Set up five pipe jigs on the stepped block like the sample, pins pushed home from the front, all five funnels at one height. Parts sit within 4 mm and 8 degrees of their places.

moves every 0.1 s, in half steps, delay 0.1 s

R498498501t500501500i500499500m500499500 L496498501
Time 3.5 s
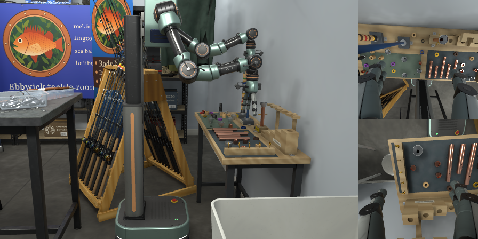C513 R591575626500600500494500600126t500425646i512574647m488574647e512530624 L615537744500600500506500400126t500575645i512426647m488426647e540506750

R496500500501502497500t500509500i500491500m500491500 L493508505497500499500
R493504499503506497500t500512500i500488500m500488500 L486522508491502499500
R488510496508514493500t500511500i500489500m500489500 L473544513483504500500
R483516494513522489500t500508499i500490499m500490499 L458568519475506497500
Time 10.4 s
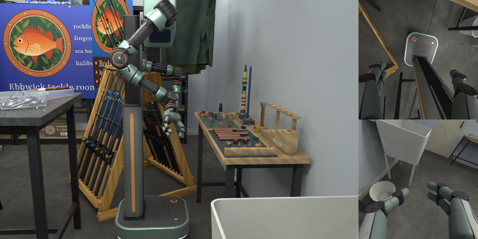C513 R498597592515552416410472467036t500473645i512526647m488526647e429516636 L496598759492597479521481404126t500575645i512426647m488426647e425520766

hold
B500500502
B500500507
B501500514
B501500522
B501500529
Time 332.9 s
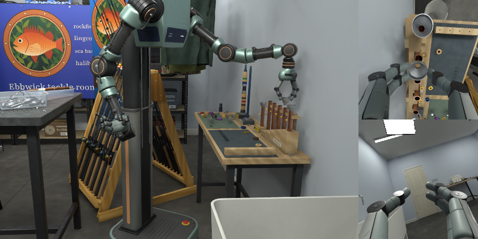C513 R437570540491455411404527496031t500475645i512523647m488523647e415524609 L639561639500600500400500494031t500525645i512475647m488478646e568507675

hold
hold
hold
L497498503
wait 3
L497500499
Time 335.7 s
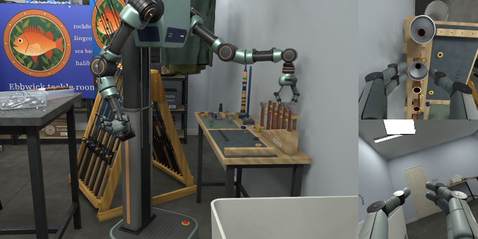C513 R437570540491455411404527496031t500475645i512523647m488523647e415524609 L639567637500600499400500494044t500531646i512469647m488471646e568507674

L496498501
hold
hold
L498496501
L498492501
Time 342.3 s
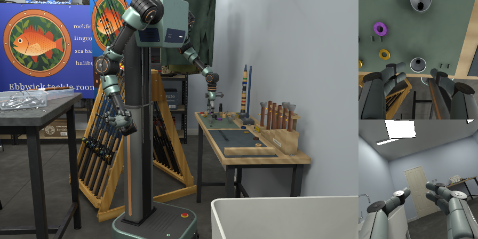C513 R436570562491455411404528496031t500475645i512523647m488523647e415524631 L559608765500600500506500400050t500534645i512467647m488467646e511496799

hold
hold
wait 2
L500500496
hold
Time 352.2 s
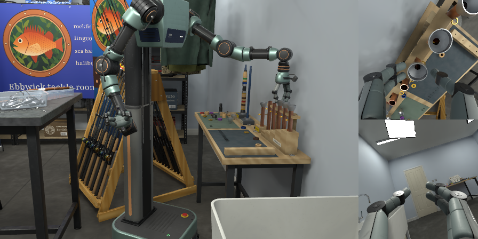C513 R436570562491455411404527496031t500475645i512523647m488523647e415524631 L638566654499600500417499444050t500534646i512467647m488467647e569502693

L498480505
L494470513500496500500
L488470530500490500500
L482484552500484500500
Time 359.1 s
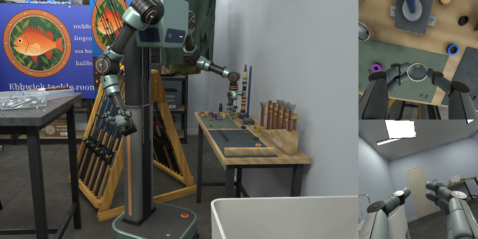C513 R436570562491455411404527496031t500475645i512523647m488523647e415524631 L595603757500600499518500402033t500525645i512476647m488475647e526516783

L531446415497536499500
L535442415497536499500
L535442415497536497500
L532446414499536496500
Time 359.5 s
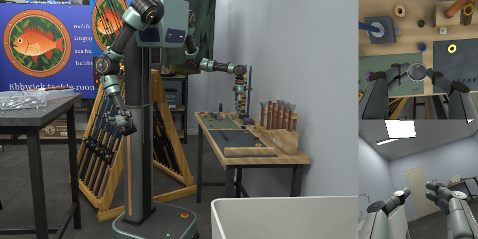C513 R436570562491455411404527496031t500475645i512523647m488523647e415524631 L601591738500600498491498400033t500525645i512476647m488475647e530523773

L532446412499536498500
L529448411497534499500
L527448405497534499500
L525452406500534500500
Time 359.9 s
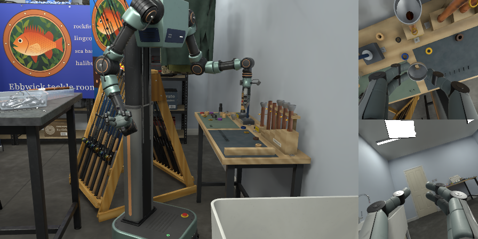C513 R436570562491455411404527496031t500475645i512523647m488523647e415524631 L608579718501600496464497407033t500525645i512476647m488475647e537530756

L528454409500534500500
L533454409500532500500
L538456412502532499500
L548460414502534499500
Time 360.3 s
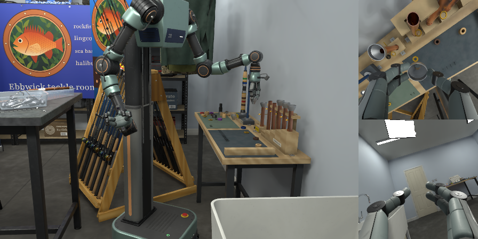C513 R436570562491455411404527496031t500475645i512523647m488523647e415524631 L615569698500600496442496419033t500525645i512476647m488475647e545531732

L558464419504536499500
L561470431504534499500
L556478445504528499500
L544488465504520499500
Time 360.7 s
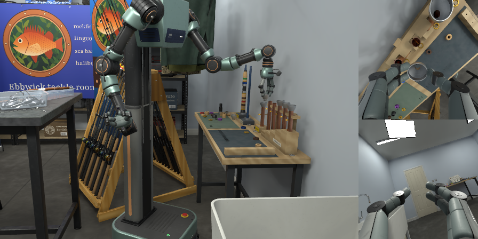C513 R436570562491455411404527496031t500475645i512523647m488523647e415524631 L627562680499600498422498437033t500525645i512476647m488475647e557523712

L528496484
L514500497499504498500
hold
hold
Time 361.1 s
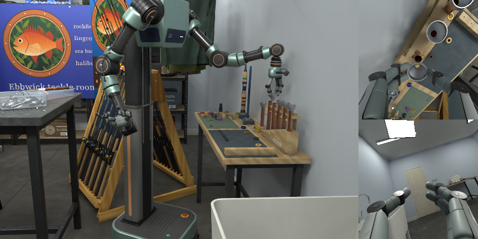C513 R436570562491455411404527496031t500475645i512523647m488523647e415524631 L634561675499600500417500445033t500525645i512476647m488475647e563516706

hold
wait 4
L499498503
hold
L499498503
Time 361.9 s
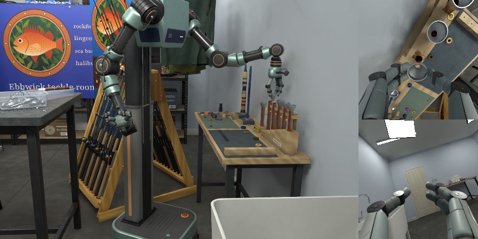C513 R436570562491455411404527496031t500475645i512523647m488523647e415524631 L634561675500600500417500445033t500525645i512476647m488475647e563516707

hold
hold
L499500498
L501502493501500502500
L506504487
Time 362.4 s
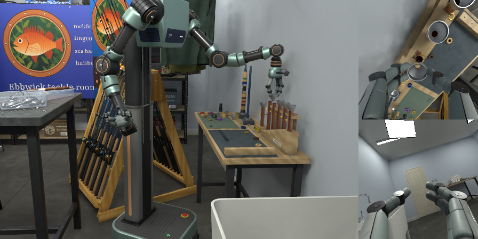C513 R436570562491455411404527496031t500475645i512523647m488523647e415524631 L635562674499600500417499445033t500525645i512476647m488475647e563516706

L507508484499500503500
L504510488
L500510496
L498512501
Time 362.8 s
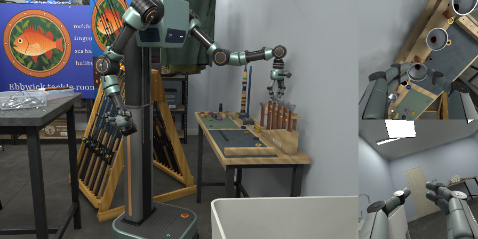C513 R436570562491455411404527496031t500475645i512523647m488523647e415524631 L636564672498600500417498445033t500525645i512476647m488475647e565513704

L497512503
L497508503
L498504501
hold
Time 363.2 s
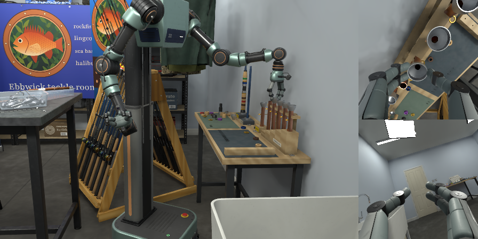C513 R436570562491455411404527496031t500475645i512523647m488523647e415524631 L636566672498600500417498445033t500525645i512476647m488475647e565514704

hold
L499498503
hold
Lt500488497i500510497m500511497
L498498501t500485495i500513496m500514496
L500498500t500484495
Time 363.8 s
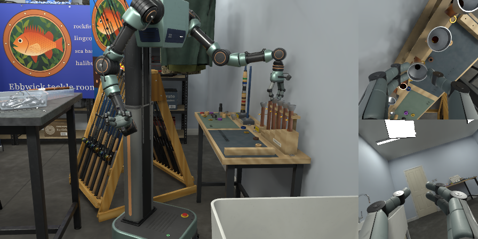C513 R436570562491455411404527496031t500475645i512523647m488523647e415524631 L636566672498600500417498445032t500525645i512476646m488475646e565514704

L504498499i500513496m500515495
L504498499t500483494
L502502499
L503504501m500514496
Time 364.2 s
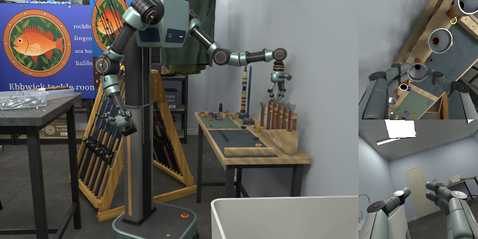C513 R436570562491455411404527496031t500475645i512523647m488523647e415524631 L637566672498600500417498445032t500525645i512477646m488476646e565513704

L501506502
L499506503
hold
hold
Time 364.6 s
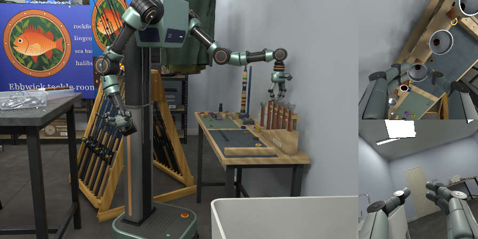C513 R436570562491455411404527496031t500475645i512523647m488523647e415524631 L637567671498600500417498445031t500525645i512477646m488476646e566512704

hold
L496504501t500485495i500511497m500513496
L496502501t500487496i500510497m500512496
L495500504i500509498m500511497
L495498504t500488497
Lt500489497i500508498
Lm500510497
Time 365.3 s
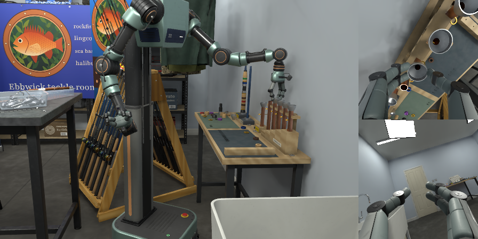C513 R436570562491455411404527496031t500475645i512523647m488523647e415524631 L637567672498600500417498445032t500525645i512477646m488475646e566513704

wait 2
Lt500494499i500504499m500505499
Lt500501500i500501500m500501500
Lt500502500i500498500m500499500
Lt500503500i500497500m500497500
Lt500503500i500496500m500496500
Lt500506500i500492500m500493500
hold
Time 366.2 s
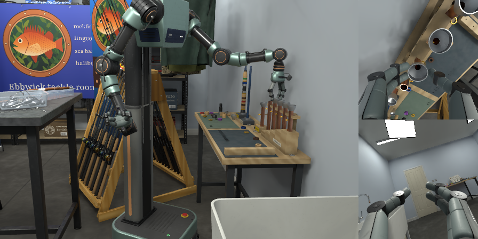C513 R436570562491455411404527496031t500475645i512523647m488523647e415524631 L637567672498600500417498445038t500528646i512474646m488473646e566513704

L498498501
Lt500502500
hold
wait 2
L498494501
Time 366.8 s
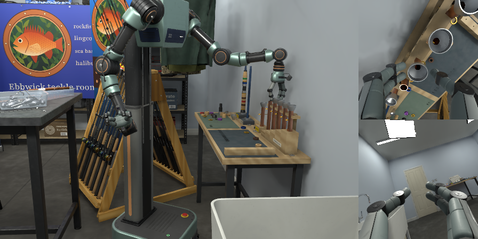C513 R436570562491455411404527496031t500475645i512523647m488523647e415524631 L637567672498600500417498445050t500534646i512467646m488467646e565513704

L498490501
L499482507
L498470516500502500500
L497468536498510501500
